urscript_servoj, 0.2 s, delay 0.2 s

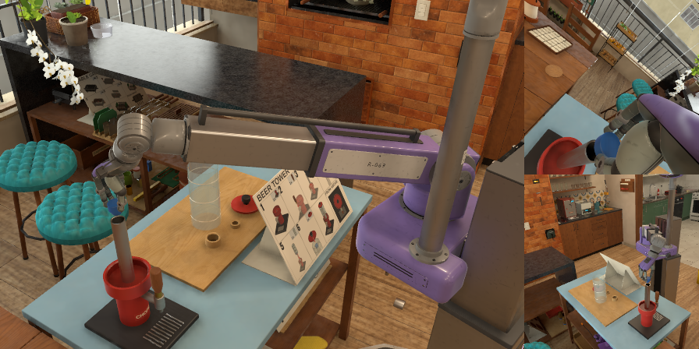R joints -60 103 257 -25 -82 49, 505 651 388, -7 -2 -100, 98 16 -8, 28, tips 15 24 122, 22 67 123, 3 68 123, -12 59 119, -28 62 108. Torso joints 712. Base. Camera -422 1083 1096, 60 -59 -54, -70 -72 1
servoj([-1.0410, 1.7979, 0.257, -0.4381, -1.4308, 0.8561])
rq_move(177)
set_thumb([0.015, 0.024, 0.122])
set_index([0.022, 0.067, 0.123])
set_middle([0.003, 0.068, 0.123])
set_ring([-0.012, 0.059, 0.119])
set_little([-0.028, 0.062, 0.108])
set_torso([0.712])
set_base([0.000, 0.000, 0.0000])

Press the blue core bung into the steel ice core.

servoj([-1.0420, 1.7961, 0.257, -0.4242, -1.4279, 0.8520])
rq_move(218)
set_thumb([0.017, 0.045, 0.115])
set_index([0.021, 0.054, 0.120])
set_middle([0.004, 0.057, 0.120])
set_base([0.000, 0.000, 0.0003])
